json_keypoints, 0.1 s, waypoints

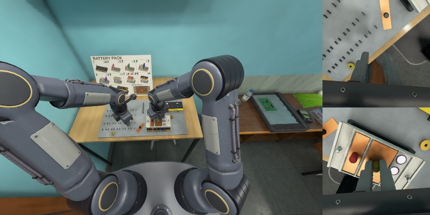R 422 6 96, 0 0 -100, 51 -86 0, 11. L 384 184 139, 0 0 -100, -74 -67 0, 24. Base. Camera 46 -1 742, 59 -2 -81, -3 -100 0
{"right": {"points": [421.8, 6.0, 215.8, 414.0, 19.0, 95.8, 429.7, -7.4, 95.8]}, "left": {"points": [383.9, 183.8, 258.9, 367.9, 168.9, 138.8, 400.6, 198.8, 139.0]}, "base": [0.0, 0.0, 0.000]}

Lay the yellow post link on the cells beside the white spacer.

{"right": {"points": [421.1, 5.0, 215.8, 412.0, 21.3, 95.8, 430.8, -10.3, 95.8]}, "left": {"points": [384.1, 184.0, 258.8, 368.1, 169.1, 138.7, 400.9, 199.1, 138.8]}, "base": [-0.1, -0.1, 0.000]}
